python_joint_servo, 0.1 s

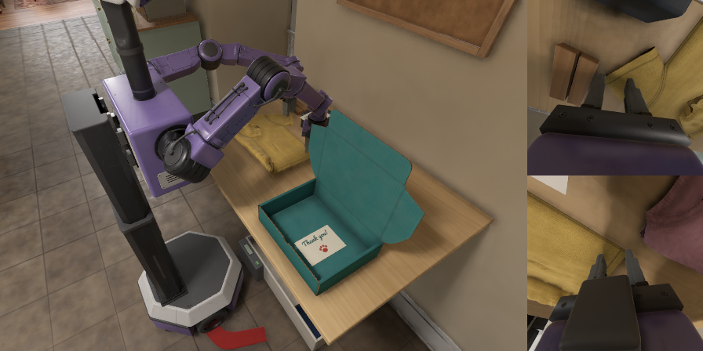R joints 128 1 14 80 1 -58 -11, 578 -166 28, 0 0 -100, 70 -71 0, 36. L joints 101 3 49 41 103 89 -74, 658 108 28, 0 0 -100, -97 -25 0, 36. Torso joints 719. Base. Camera -69 -839 795, 37 60 -71, 85 -53 0
right.servo_j([2.240, 0.011, 0.242, 1.404, 0.013, -1.016, -0.192])
right.gripper.move(0.036)
left.servo_j([1.762, 0.056, 0.856, 0.713, 1.797, 1.545, -1.284])
left.gripper.move(0.036)
torso.move(0.719)
base.move(0.000, 0.000, 0.000)

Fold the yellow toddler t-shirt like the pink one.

right.servo_j([2.218, 0.007, 0.237, 1.403, 0.003, -0.988, -0.199])
left.servo_j([1.741, 0.055, 0.857, 0.709, 1.795, 1.523, -1.273])
